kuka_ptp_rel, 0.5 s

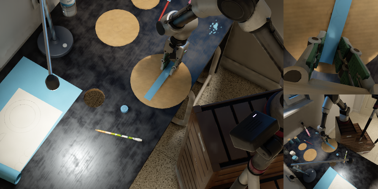R joints -44 41 111 32 32 64, 607 269 29, -19 21 -96, 74 67 0, 29. Camera -275 639 1696, 42 -12 -90, -24 -97 2

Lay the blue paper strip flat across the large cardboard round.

PTP_REL {A1 0.03, A2 -0.11, A3 0.06, A4 -0.04, A5 0.04, A6 0.04}
GRIP(49.8)
